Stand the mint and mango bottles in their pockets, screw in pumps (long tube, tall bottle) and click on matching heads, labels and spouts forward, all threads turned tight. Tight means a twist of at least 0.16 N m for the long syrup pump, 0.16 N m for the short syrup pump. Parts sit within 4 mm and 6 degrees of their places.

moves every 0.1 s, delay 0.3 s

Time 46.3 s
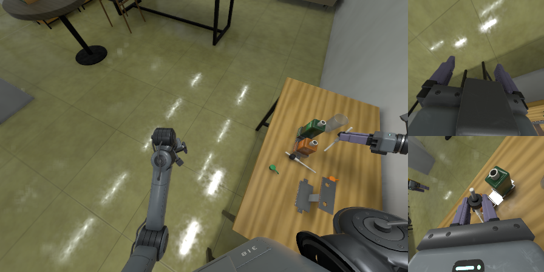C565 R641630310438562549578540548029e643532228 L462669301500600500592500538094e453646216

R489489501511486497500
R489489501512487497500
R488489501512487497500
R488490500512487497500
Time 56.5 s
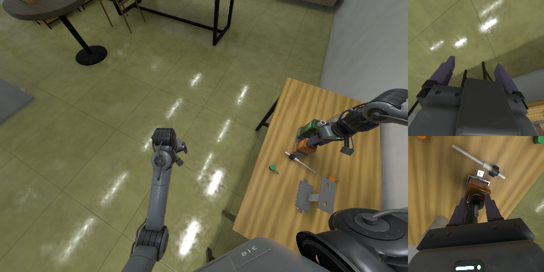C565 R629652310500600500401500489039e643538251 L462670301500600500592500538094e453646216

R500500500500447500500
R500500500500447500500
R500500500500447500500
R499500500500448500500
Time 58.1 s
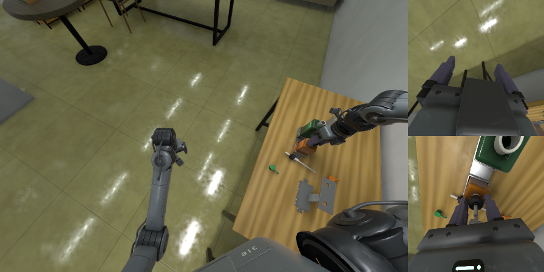C565 R629652310500600500599500517039e631523262 L462670301500600500592500538094e453646216

R500500500500447500500
R500500500500447500484
R501500499500448500500
R501500499500451500500
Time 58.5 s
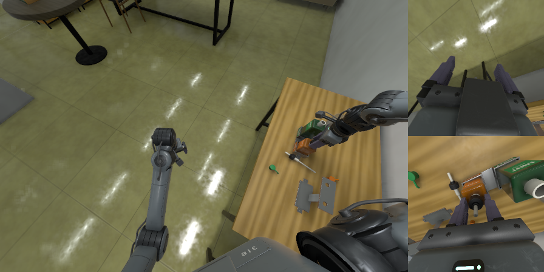C565 R629652310500600500548500587039e623518268 L462670301500600500592500538094e453646216

R500500500500469500500
hold
hold
hold
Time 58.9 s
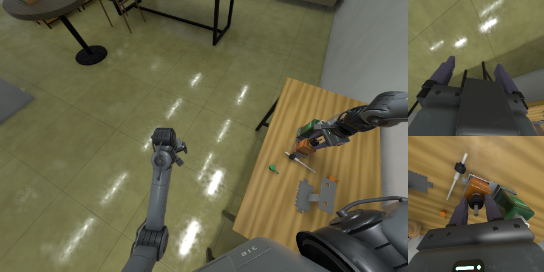C565 R629652310501600500483500598039e619516272 L462670301500600500592500538094e453646216

R500499500500500500493
R500499500500500500504
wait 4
R501499500
hold
hold
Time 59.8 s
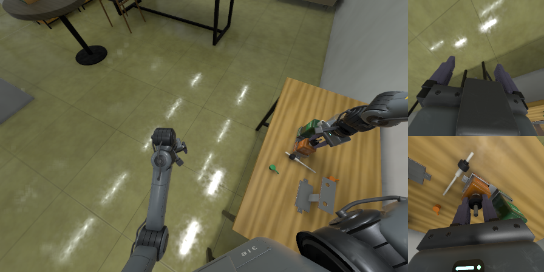C565 R629652310501600500474500596029e618516272 L462670301500600500592500538094e453646216

hold
R500499500500522500500
R500499500500544500500e510503492
R500499500500552500500
R500499500500553500500
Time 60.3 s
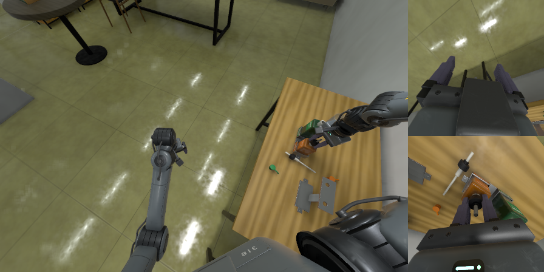C565 R629652310500600500478500598029e619516272 L462670301500600500592500538094e453646216

R500499501500553500500
R500499501500552500500
R501499501500553500500
R501499501501553500500
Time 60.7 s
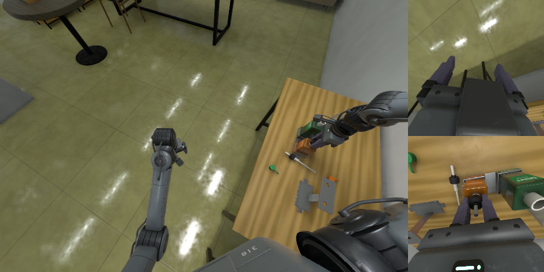C565 R629652310500600500553500585029e624519268 L462670301500600500592500538094e453646216

R501499501501553500500
R500499501500552500500
R500499501500552500500
R500499501501553500500
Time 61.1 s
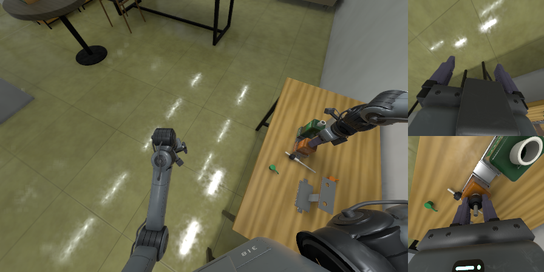C565 R629653310500600499598500521029e630523263 L462670300500600500592500538094e453646216

R501499501501553499500e507506492
R501499501500553499500
R500499501500553500500
R500499500500553500500
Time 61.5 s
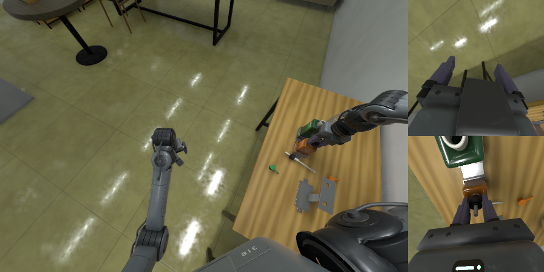C565 R629653310499600500583501444029e635527259 L462670300500600500592500538094e453646216

R501499500500552500500
R501499500500552500500
R501499501500553500500
R501499500500553499500
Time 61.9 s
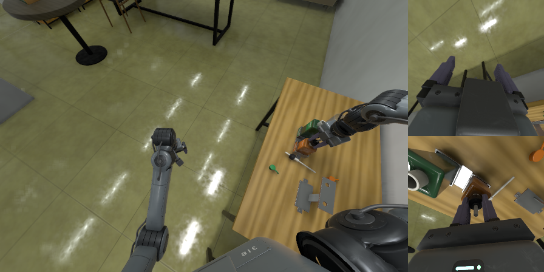C565 R629653310499600500508500400029e639532255 L462670301500600500592500538094e453646216

R501499500500552499500
R501499500500553500500
R501499500500553500500
R501499500500553500500
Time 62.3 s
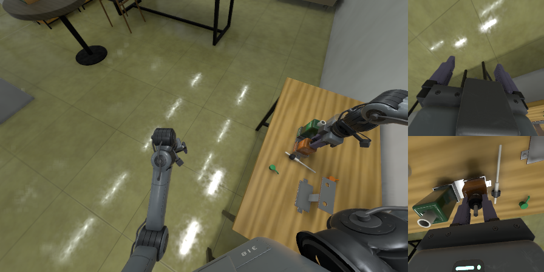C565 R629653310500600501435501424029e642536253 L462670301500600500592500538094e453646216

R501499500500553500500
R500499500499549500510
R500499500500530500500
R501499500500511500500
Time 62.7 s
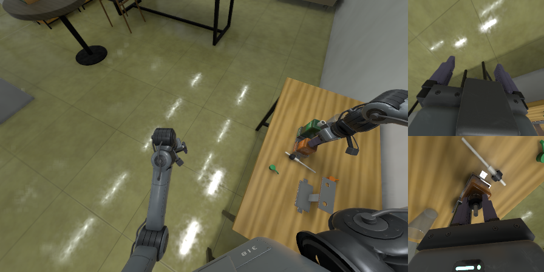C565 R629653310500600501401500485029e643538251 L462670301500600500592500538094e453646216

hold
R499500500500496500500
R499500500500477500500
R500500500500458500500
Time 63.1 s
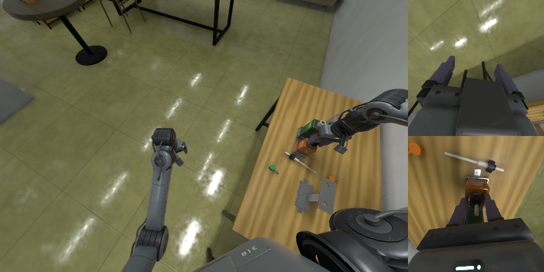C565 R630653310500600500403500522039e644540251 L462670301500600500592500538094e453646216

R500500500500449500500
R500500500500447500500
R500500500500447500500
R500500500500447500500
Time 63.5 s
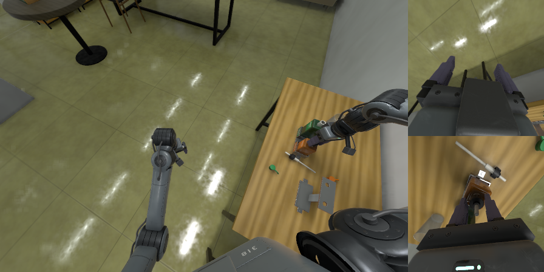C565 R630653310500600500402500480039e643539251 L462670301500600500592500538094e453646216

R500499500500447500500
R500500500500448500500
R500500500500448500500
R499500500500447500500
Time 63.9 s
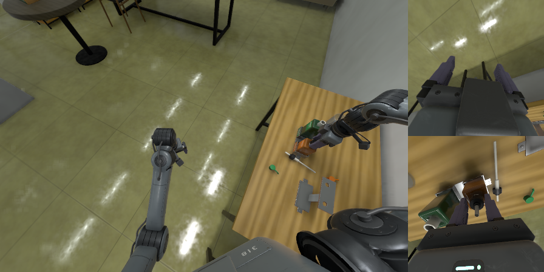C565 R629653310500600500447500415039e641536253 L462670301500600500592500538094e453646216

R500500500500447500500e491488508
R500500500500448500500
R500499500500448500500
R500500500500447500500
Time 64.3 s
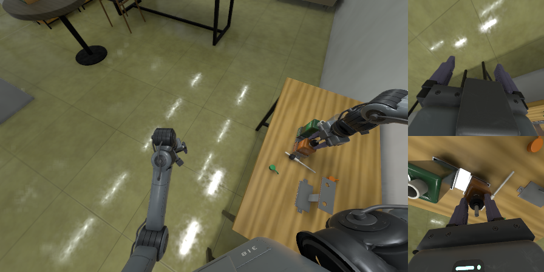C565 R629653310500600500533500406039e638531256 L462670301500600500592500538094e453646216

R500500500501447500500
R500500500500447500500
R500500499500448500500
R500500500500448500500
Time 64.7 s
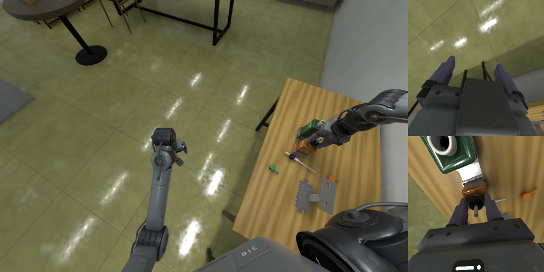C565 R629652310500600500591500458039e634526260 L462670301500600500592500538094e453646216

R501500500500447500500
R501500500500447500500
R500500500500448500500e486490512
R500499500500448500500
